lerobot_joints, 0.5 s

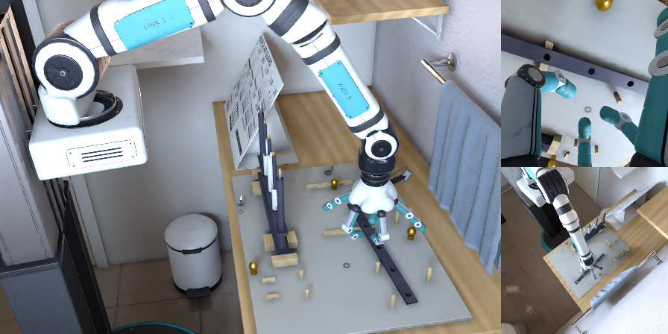R joints 13 63 85 4 32 109, 626 -120 816, 0 3 -100, -58 -82 -3, 42, tips 0 -30 133, 110 -36 131, 17 24 133, -17 23 133, -111 -36 130. Torso joints 801. Camera 199 -989 1635, 15 82 -55, 97 -22 -6
{"j1.pos": 12.8, "j2.pos": 63.2, "j3.pos": 85.3, "j4.pos": 3.5, "j5.pos": 31.7, "j6.pos": 109.3, "grip.pos": 27, "thumb_x.pos": 0.0, "thumb_y.pos": -29.7, "thumb_z.pos": 133.0, "index_x.pos": 110.3, "index_y.pos": -35.8, "index_z.pos": 131.1, "middle_x.pos": 16.9, "middle_y.pos": 23.6, "middle_z.pos": 132.7, "ring_x.pos": -16.7, "ring_y.pos": 23.5, "ring_z.pos": 132.7, "little_x.pos": -111.5, "little_y.pos": -36.0, "little_z.pos": 130.3, "t1.pos": 800.6}

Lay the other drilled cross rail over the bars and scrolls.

{"j1.pos": 12.7, "j2.pos": 65.0, "j3.pos": 81.8, "j4.pos": 3.2, "j5.pos": 33.7, "j6.pos": 70.6, "grip.pos": 27, "thumb_x.pos": 0.0, "thumb_y.pos": -29.3, "thumb_z.pos": 133.1, "index_x.pos": 112.5, "index_y.pos": -36.5, "index_z.pos": 129.5, "middle_x.pos": 16.5, "middle_y.pos": 22.9, "middle_z.pos": 132.4, "ring_x.pos": -17.3, "ring_y.pos": 23.9, "ring_z.pos": 132.7, "little_x.pos": -112.3, "little_y.pos": -36.1, "little_z.pos": 129.5, "t1.pos": 800.6}
